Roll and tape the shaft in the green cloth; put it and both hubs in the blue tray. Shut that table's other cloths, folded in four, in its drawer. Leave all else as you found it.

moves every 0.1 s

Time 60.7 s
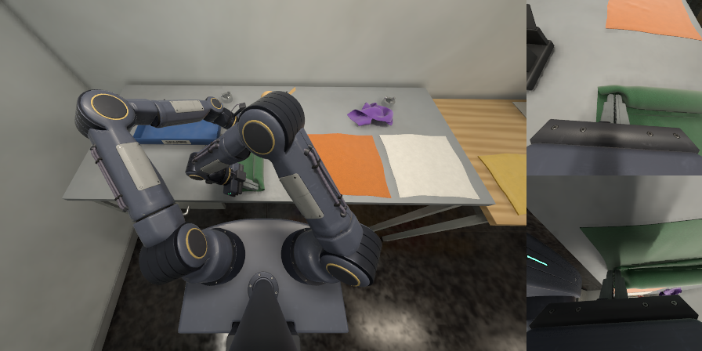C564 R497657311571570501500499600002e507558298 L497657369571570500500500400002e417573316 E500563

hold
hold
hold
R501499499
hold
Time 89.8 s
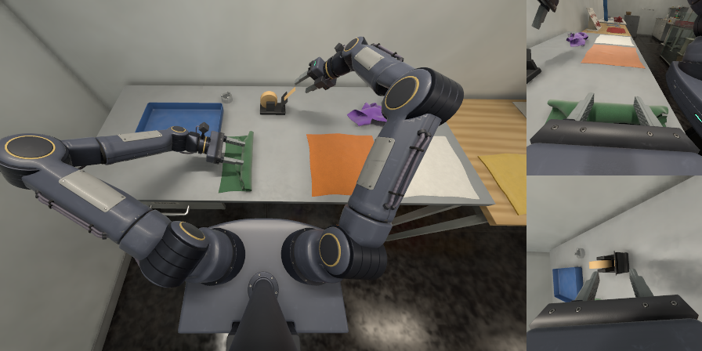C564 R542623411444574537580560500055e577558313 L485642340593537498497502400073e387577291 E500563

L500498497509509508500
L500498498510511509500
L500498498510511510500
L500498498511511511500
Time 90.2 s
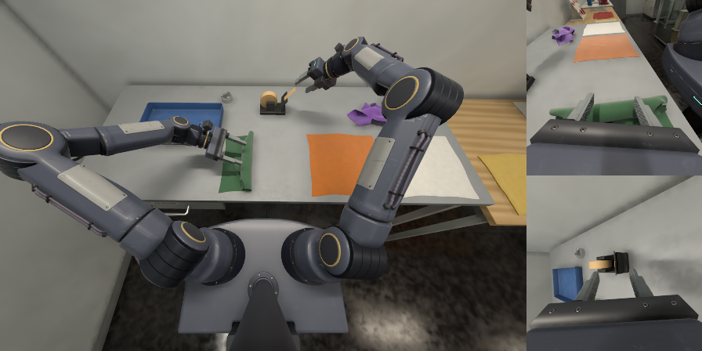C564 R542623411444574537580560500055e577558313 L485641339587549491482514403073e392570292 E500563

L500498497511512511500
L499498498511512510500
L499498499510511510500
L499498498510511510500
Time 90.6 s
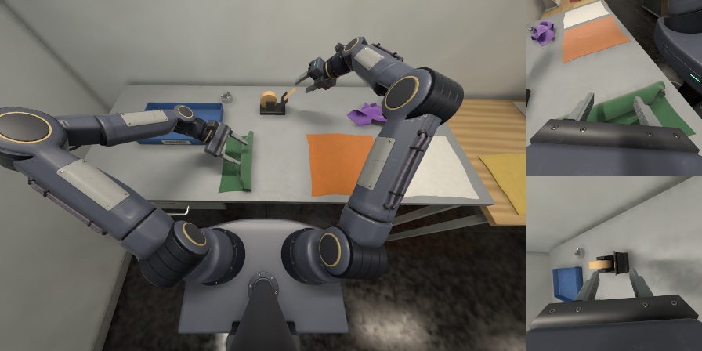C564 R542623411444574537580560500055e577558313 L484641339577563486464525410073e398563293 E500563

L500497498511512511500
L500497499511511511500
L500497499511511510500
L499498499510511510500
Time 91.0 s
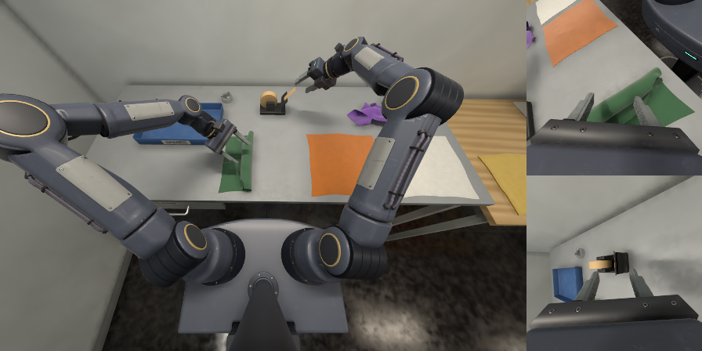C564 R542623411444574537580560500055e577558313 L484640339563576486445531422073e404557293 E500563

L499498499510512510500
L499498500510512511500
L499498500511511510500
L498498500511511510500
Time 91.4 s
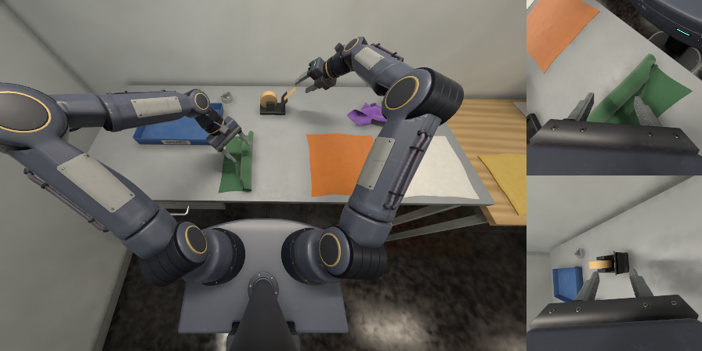C564 R542623411444574537580560500055e577558313 L484639339549586488429532438073e410552293 E500563

L498498500511511510500e510493499
L499499500510511511500
L498499500510512511500
L498499500510512510500
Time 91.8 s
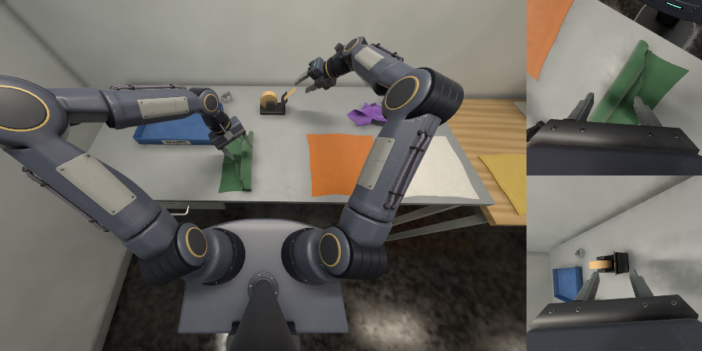C564 R542622411444574537580560500055e577558313 L483639339534594495415528455073e414548292 E500563

L498500500510512510500
L499501500507512511500
L499503499503513513500
L498506499501513513500
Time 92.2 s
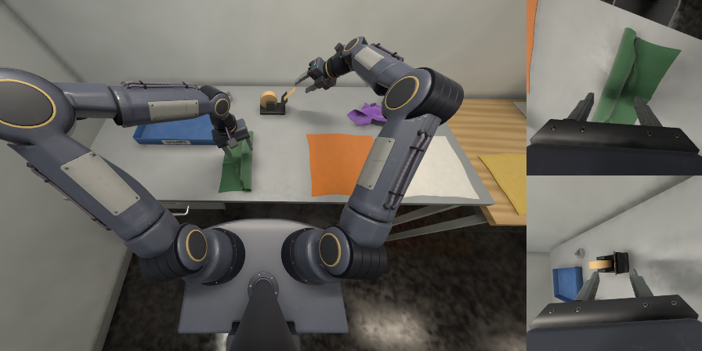C564 R542622411444574537580560500055e577558313 L482639340518598499405517474073e420546293 E500563

L498509499501513513500
L497511499501513513500
L497510499501513512500
L497510499501510510500
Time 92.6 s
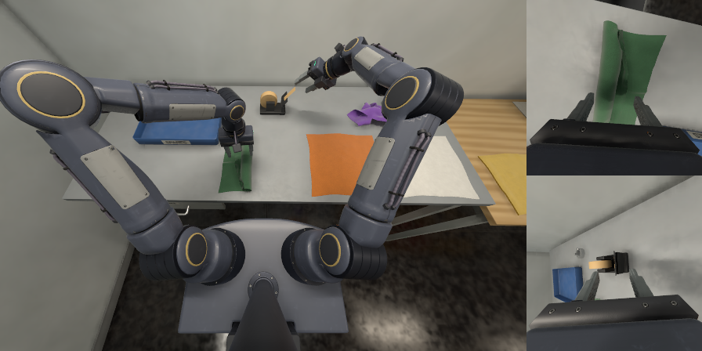C564 R542623411444574537580560500055e577558313 L481644340499600499400499493073e426548299 E500563

L498509499501507507500
L499512499501504503500
L500516499
L499519499e501510512
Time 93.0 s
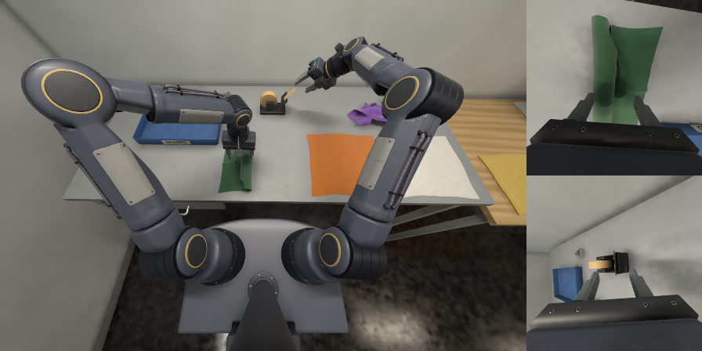C564 R542622411444574537580560500055e577558313 L481649340493600500400493500073e429549303 E500563

L500518499e501510512
L499515499e502508509
L499512499e502507507
L500506499
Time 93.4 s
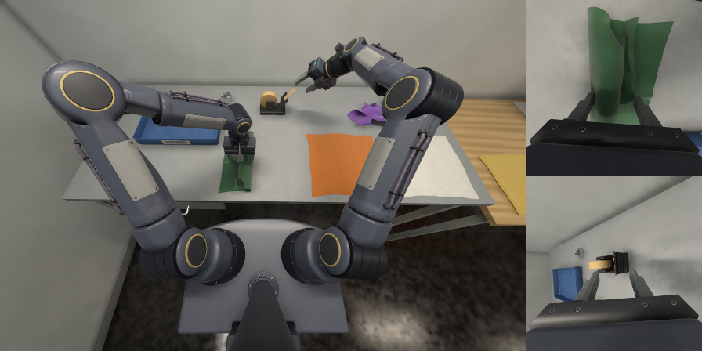C564 R542623411444574537580560500055e577558313 L481656340493600500400493500073e429553307 E500563

hold
hold
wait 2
L500500499500500499487
L500500499500500498500
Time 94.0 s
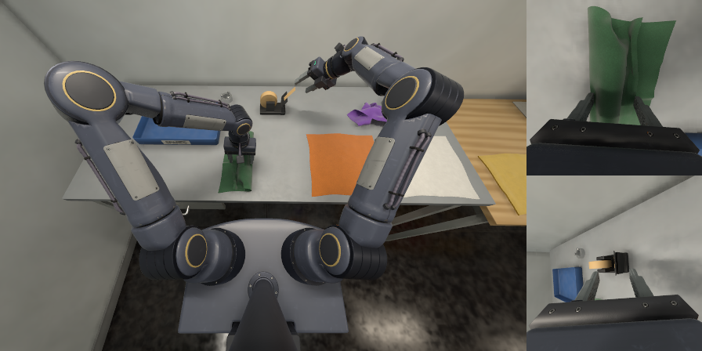C564 R542622411444574537580560500055e577558313 L481656340494600500400494500073e429553307 E500563

L501499499500500495500
L501499499500500492500
L501498500500500489500
L502498500500500487500
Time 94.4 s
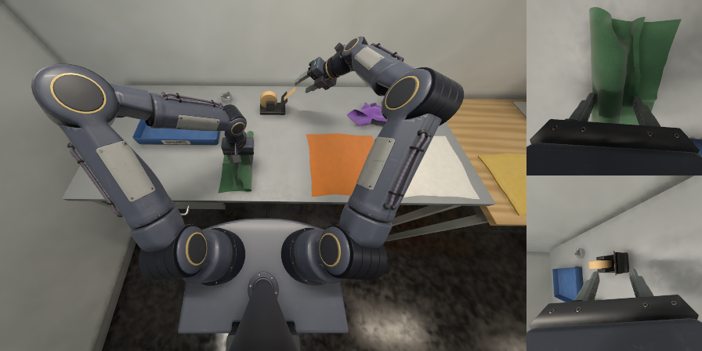C564 R542622411444574537580560500055e577558313 L481656340504600500400504500061e424553305 E500563

L503498500500500485500
L503499499500500485500
L502498499500500488500
L502498499500500490500
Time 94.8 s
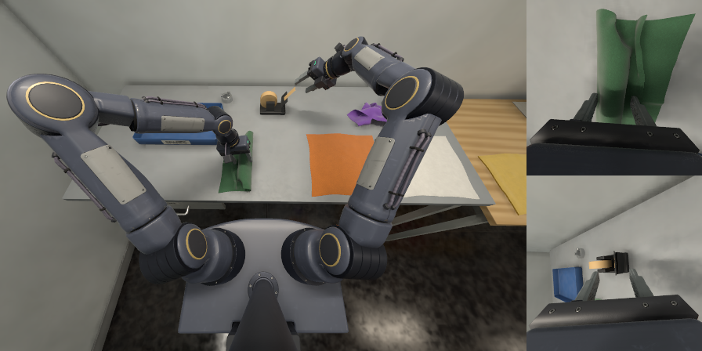C564 R542622411444574537580560500055e577558313 L483656340524597500403524500060e416555302 E500563

L502498499500500493500
L501499499500500496500
hold
L500500499500500499500
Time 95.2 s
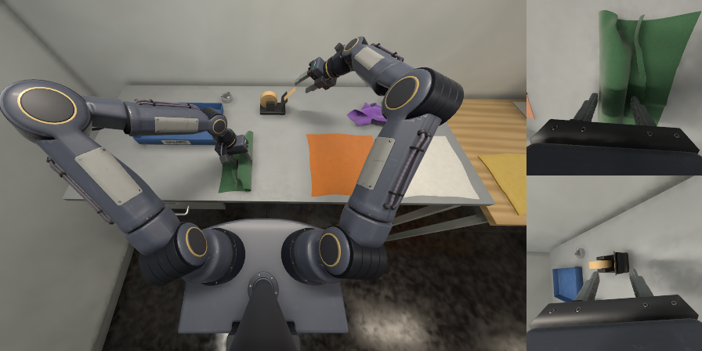C564 R542622411444574537580560500055e577558313 L483655340530595500405530500060e412557301 E500563

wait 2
L500499499500500500460
L500499499500500500460
L500499500500500500460
hold
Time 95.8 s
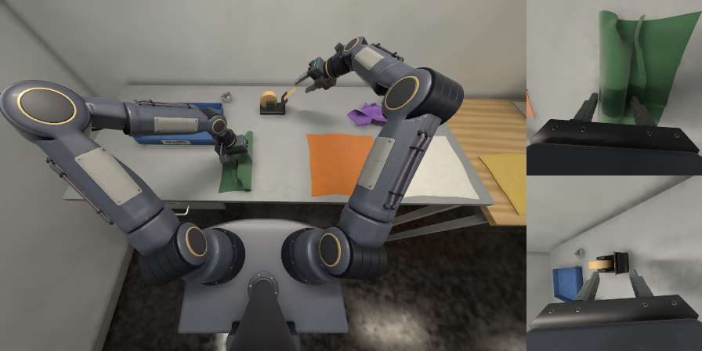C564 R542622411444574537580560500055e577558313 L483655340531595500405531500060e412557301 E500563

hold
hold
L500499499501500500460
L499500499500500500460
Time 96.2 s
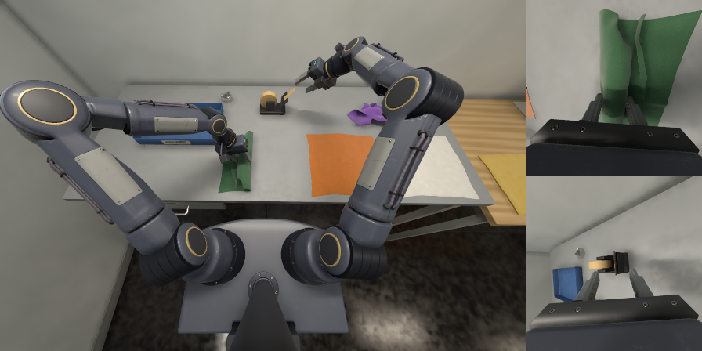C564 R542622411444574537580560500055e577558313 L483655340531595500405531500041e412557301 E500563

L499500498500500500490
L499500499500500500490
L499500499500500501490
hold
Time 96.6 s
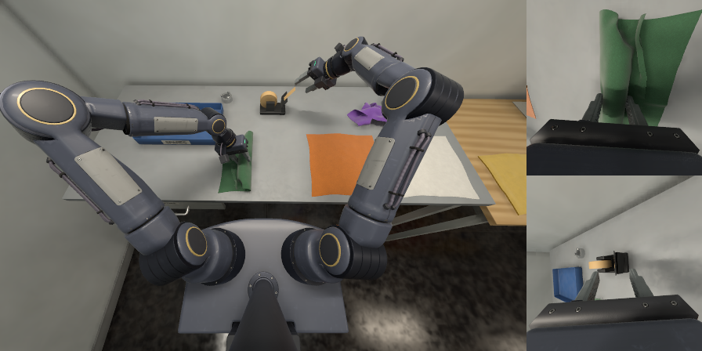C564 R542622411444574537580560500055e577558313 L483655340531595500405531500041e412557301 E500563

hold
hold
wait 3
L501498499500500502500
L502496499500499504500
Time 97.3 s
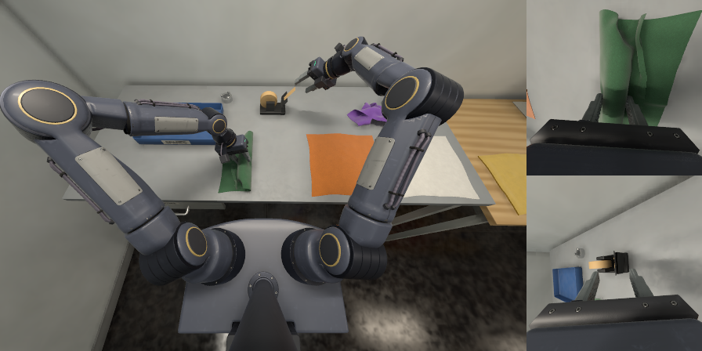C564 R542622411444574537580560500055e577558313 L483655340530595500405530500041e413557301 E500563

L504493499500499507500
L507490499501500508500
L510488499501501509500
L511490499501500510500
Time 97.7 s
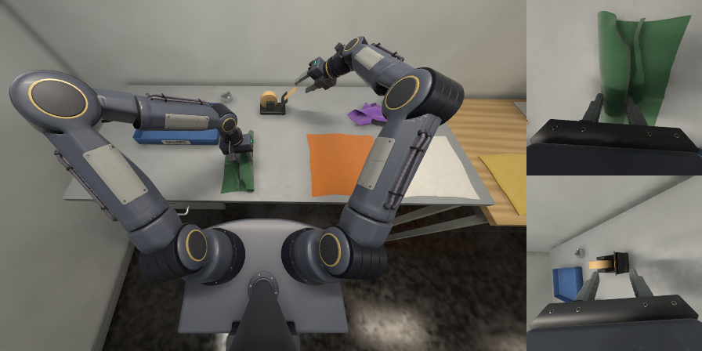C564 R542622411444574537580560500055e577558313 L486653340518598500402518500038e420553302 E500563

L513496499500500512490e526499514
R500500499 L515502499500500514490e532503519
L518502499500500516490
L520502498500500516490
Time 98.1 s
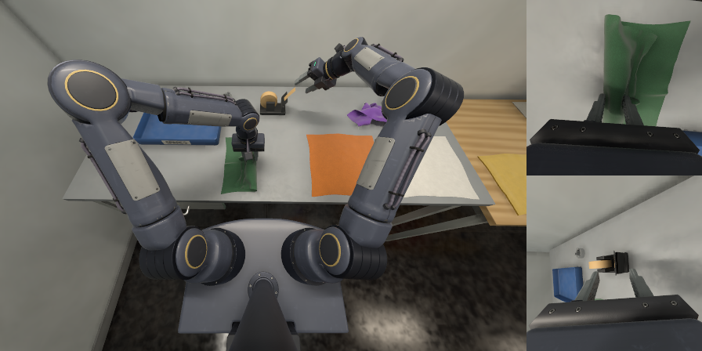C564 R543623411444574537580560500055e577558313 L492651340498600501400498500028e433553308 E500563

L520504498500500516490
L520506498499500516490
L519506498499500515490
L519506498500500515490
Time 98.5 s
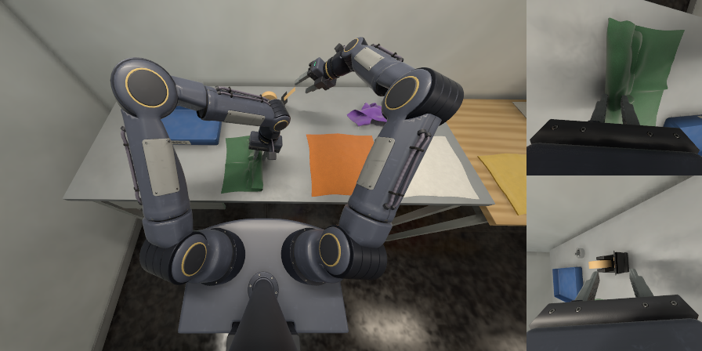C564 R542623411444574537580560500055e577559313 L500651340474597500403474499020e452555314 E500563

L517507498500500513490
L513507498500500511493
L509506499499500508493
L508505499500500504494
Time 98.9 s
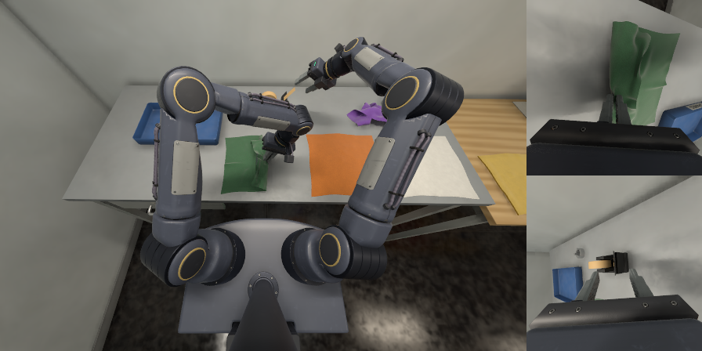C564 R542623411444574537580560500055e576558313 L506652340458591500409458499004e467560316 E500563

L508504499500500501495
L509503498
L510503498
L511503499
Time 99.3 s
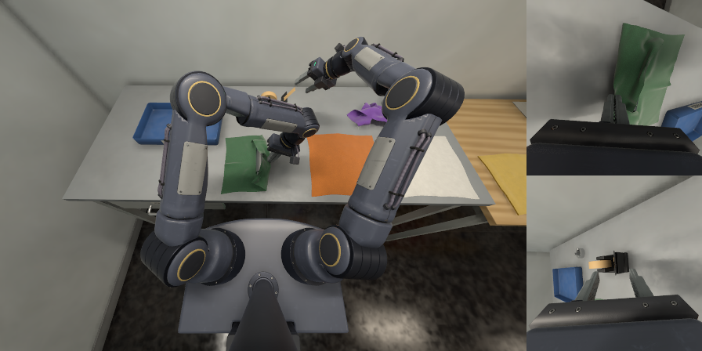C564 R542623411444574537580560500055e577558313 L510654340457590500410457499002e471562317 E500563

L510504499e507509504
L511503499
L511502499
L510502499
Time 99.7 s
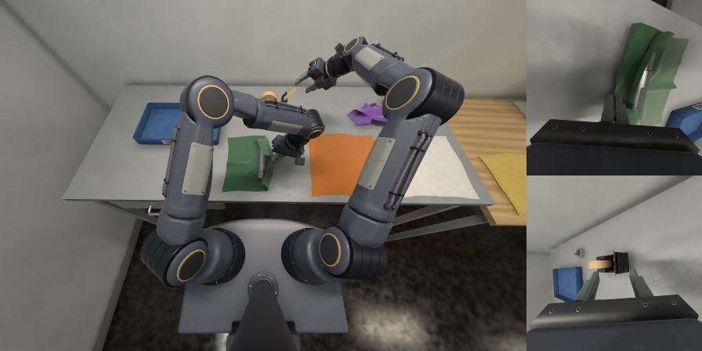C564 R542623411444574537580560500055e577558313 L515655340457590500410457499002e475565318 E500563

hold
hold
hold
hold
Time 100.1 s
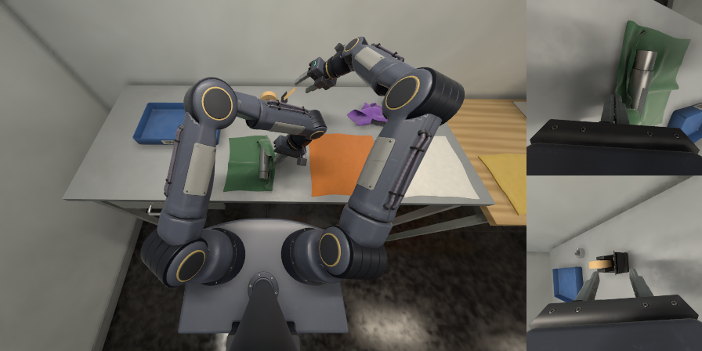C564 R542623411444574537580560500055e577558313 L516656340457590500410457499002e476565318 E500563

hold
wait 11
L500499499500500500518
hold
hold
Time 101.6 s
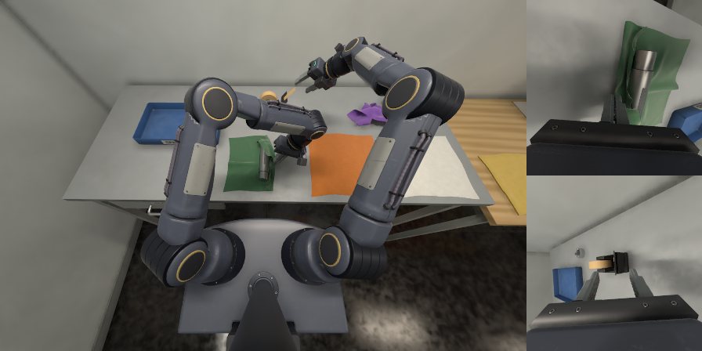C564 R542623411444574537580560500055e577558313 L516656340457590500410457499008e476566318 E500563

hold
hold
hold
hold
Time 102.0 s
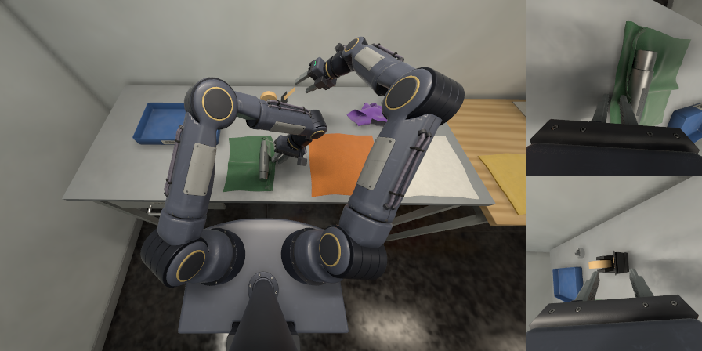C564 R542623411444574537580560500055e576558313 L516656340457590500410457500020e476566318 E500563

hold
hold
L498499499
hold
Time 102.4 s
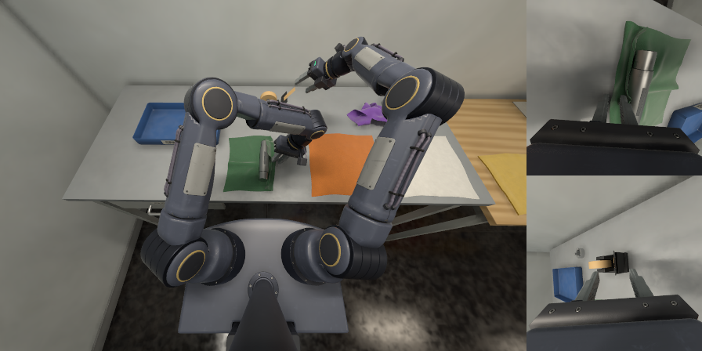C564 R542623411444574537580560500055e576558313 L516656340457590500410457500020e476565318 E500563

hold
hold
hold
hold
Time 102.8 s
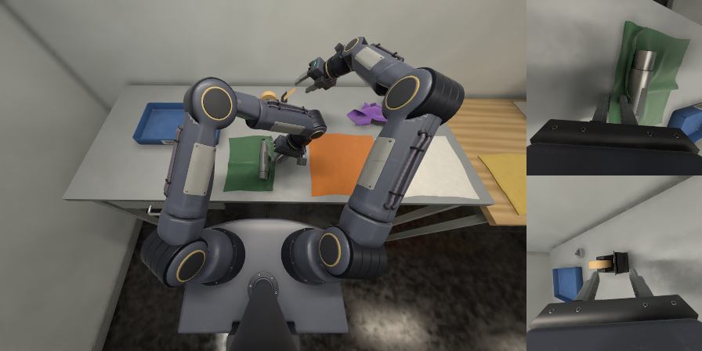C564 R542623411444574537580560500055e576558313 L516656340457590500410457499020e475565318 E500563

R500499496500499498480 L501496499500500500515
R501499491500498496500 L503491499
R503499483500496494500 L506484500
R506499476500493491500 L506481500
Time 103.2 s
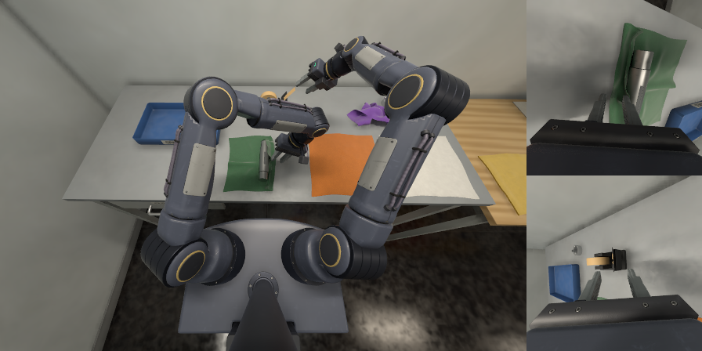C564 R543623407447577536582556502041e576556311 L517652340457590500410457500035e476564317 E500563

R508499469499491488500 L503482502501498499500
R509499464499490486500 L500485504501496498500
R509499462499489485500 L497490505502492497500
R510499462498489484500 L496493505503488496500
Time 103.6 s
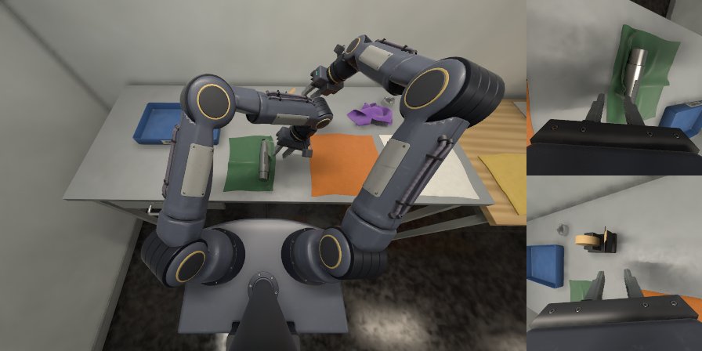C564 R547623394457586528590540514035e576548302 L518647342459591499409459494035e475562316 E500563

R510499462498489485500 L494494506503485495500
R510499462498489485500 L492494507504484495500
R510499461498489485500 L491494508504483495500e484497502
R508499462499488485500 L491494509504483495500
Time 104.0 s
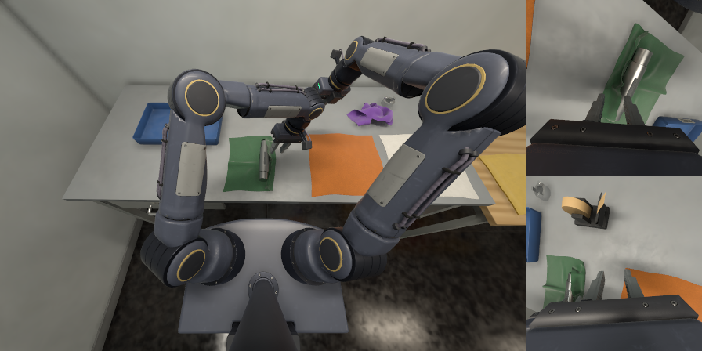C564 R552623378473594521594520528035e574540292 L515644345466594495410467471035e469560316 E500563

R505501462499486488500 L491495509504484494500
R502503461498485491500 L490494510504484494500
R499505461498484493500 L490494509504484495500
R497506461498483494500 L491495509503484495500
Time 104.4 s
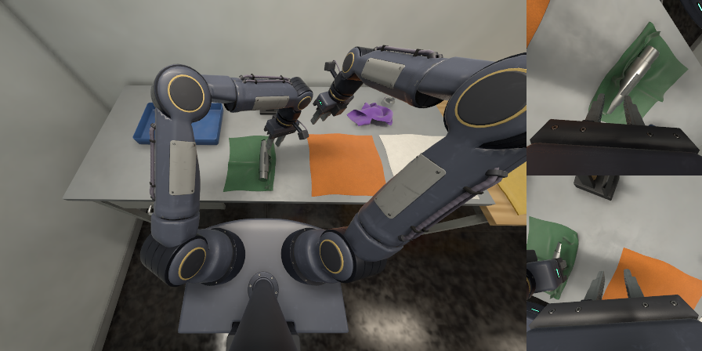C564 R554624363483597515588508547035e575535283 L512642349475597493418476448035e463558315 E500563

R497507461498482494500 L491495510503484494500
R496507461497482495500 L490494510504483494500
R496506461497482495500 L490494510504483495500
R496506460498482495500 L490494510504483495500
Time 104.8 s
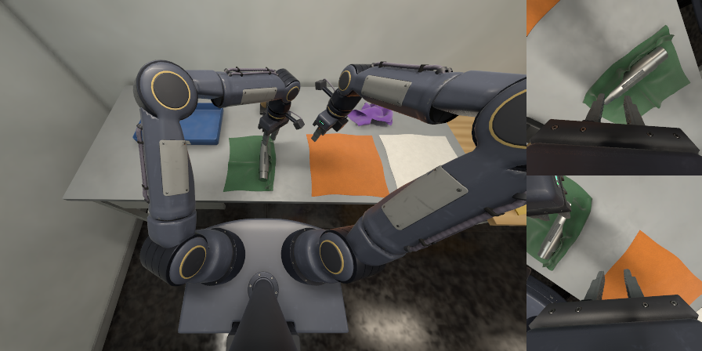C564 R552627347488599508573504568035e577533274 L508640354485599494431485429035e458555314 E500563

R497506461498482495500 L491494510504484495500
R497507461498483495500 L491494510504484495500
R497507461498483494500 L491494510504484495500e486498498
R497506462498483494500 L490495510504484495500e485498497
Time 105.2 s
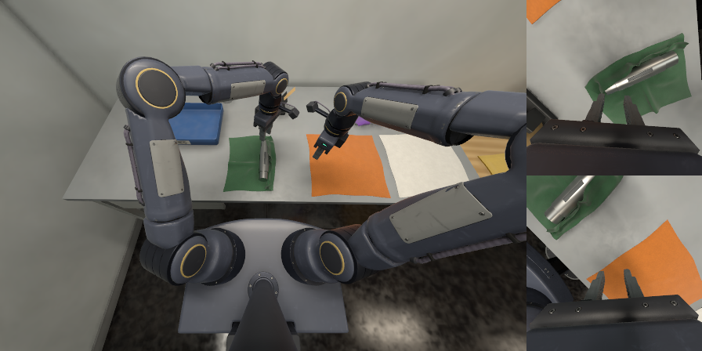C564 R551630331494600503553500585035e579532265 L504638359493600496449493414035e452553312 E500563

R497505467498484495500 L491495509503486495500
R498504472498487496500 L493496507503489496500
R498503480498491498500 L496497505502492497500
R499502487499495499500 L497498502501495498500
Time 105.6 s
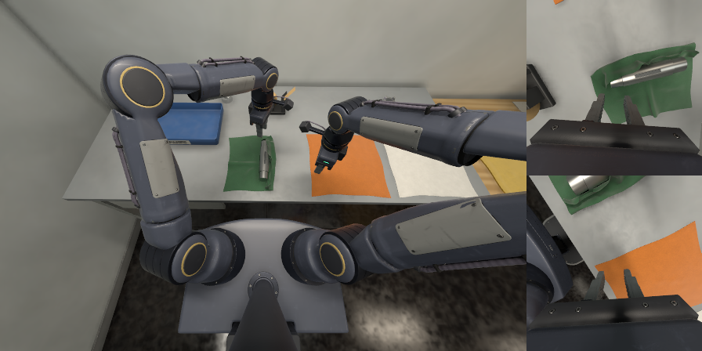C563 R551632319499600500536500593035e580531260 L502636362499600500464499407035e449552311 E500563

hold
hold
R499499499 L500499499
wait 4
L500499499
hold
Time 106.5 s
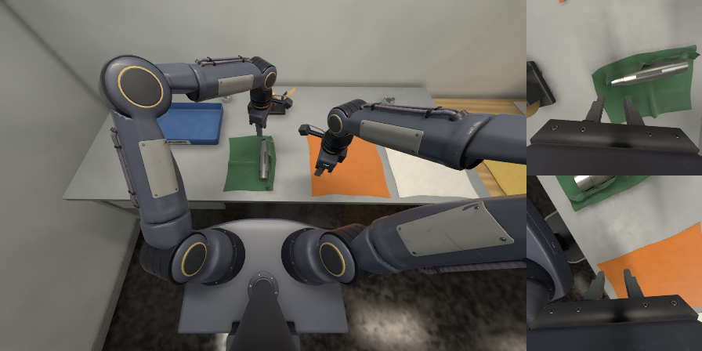C564 R551632318500600500535500594035e581531259 L501636362500600500466500406035e448552311 E500563

hold
L500500499
hold
R499499499500500500505 L500499499500500500511
R498500499500501500500 L500499499500502500500
R495500498500503500500 L500500499500504500500
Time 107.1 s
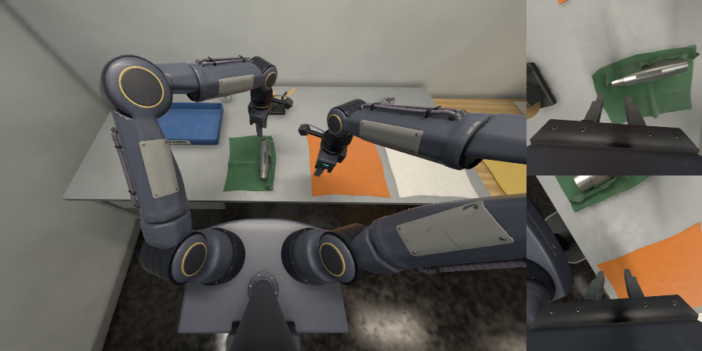C564 R550632318500600500536500593040e580531259 L502636362500600500464500407044e448552311 E500563

R491501497500507499500 L500501500500506500500
R488501497500512499500 L500502501500509500500
R484502497500515500500 L499503501500513500500
R481502496500517501500 L500503501500516500500
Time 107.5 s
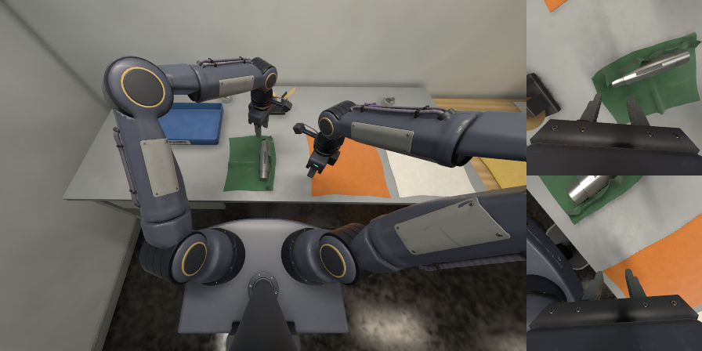C564 R545633317500600500551500586040e579531261 L502637363500600500451500413046e448553312 E500563

R479503495500519500500 L500502501501517500500
R480503496500519500500 L501502501501517500500
R480503496500519500500 L500503501500517500500
R480502496500519500500 L501504501500517500500
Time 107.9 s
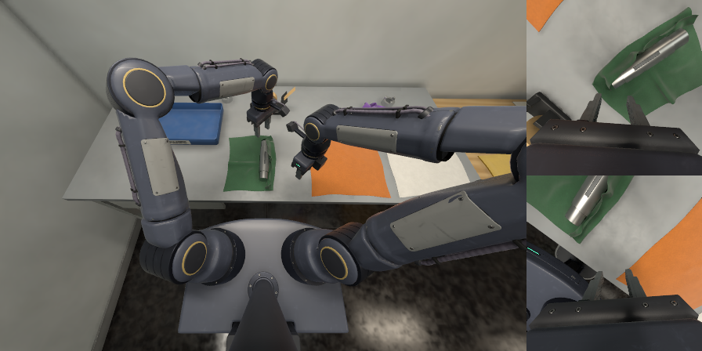C564 R537635315500600500573500569040e577531265 L502639364500600500431500428046e448555313 E500563

R480502496500518500500 L501503501500517500500
R479502496501519500500 L501503501500518500500
R480503496501518500500 L500503502500517500500
R480503496500518501500 L500503501500517500500e496507506
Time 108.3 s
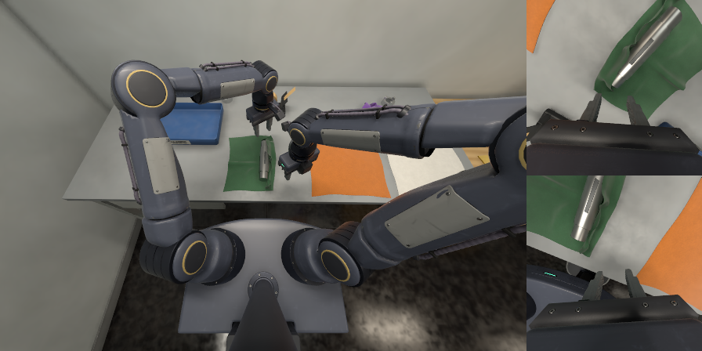C564 R528636314501600500588499547040e573530269 L503640365500600500415500447046e447557315 E500563

R480503496500518501500 L500503501500517500500
R480502496500519500500 L500503501500517500500
R481503495500519500500 L501503501500517500500
R481503495500519500500 L501503501500517500500
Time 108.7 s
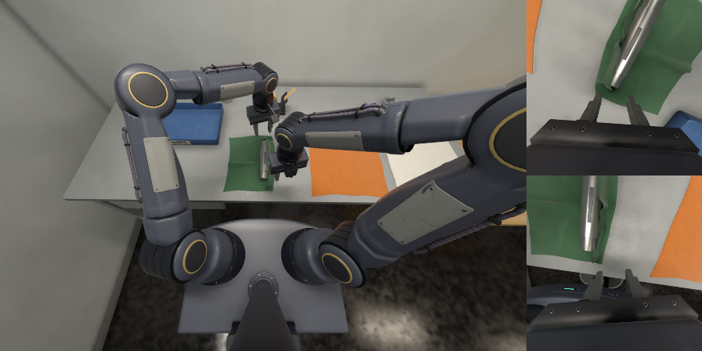C564 R520638312500600500598500521040e568530272 L503642366500600500404500470046e446559317 E500563

R483504497500517501500 L501503500500517500500
R486505498500515501500 L500503500500517500500
R488506498500511500500 L500503500500515500500
R489507497500507500500 L500503500501513500500
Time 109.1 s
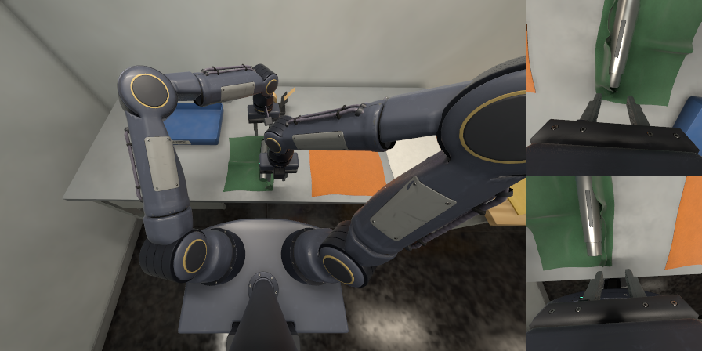C564 R514640312500600500600500501040e562530275 L503643366500600500400500493046e446561318 E500563

R490510498 L501505501501508500500
R490514498 L501508501500504500500
R491516499 L501513501500502500500
R492516499 L500515500e499510507
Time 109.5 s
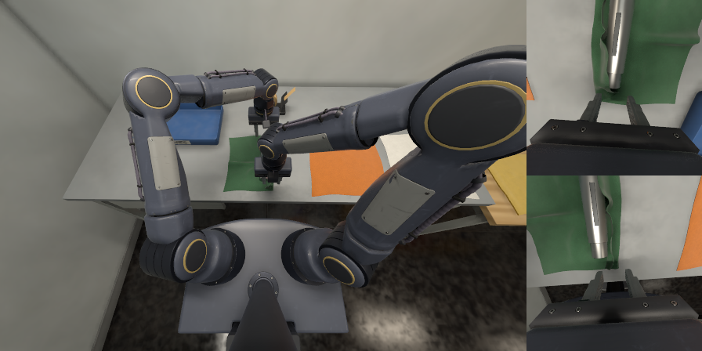C564 R510646312500600500600500500040e557531280 L504648367500600500400500500046e446563320 E500563

R493514499 L500514499
R495511499 L500511499
R498506499
L500501499
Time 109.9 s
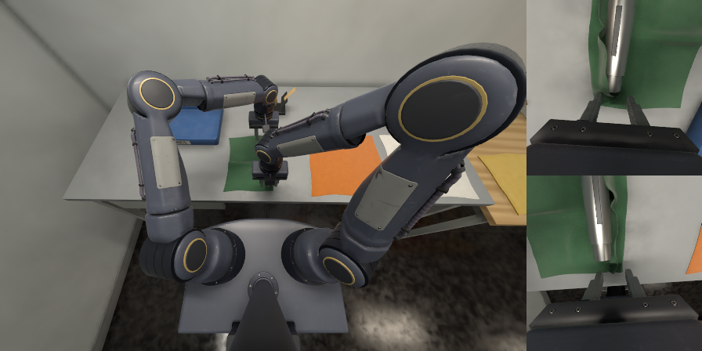C564 R509650311500600500600500500040e552533283 L504652367500600500400500500046e446566321 E500563

hold
hold
R499501499 L500502499
R499504499 L500505499
R499506499 L500507499
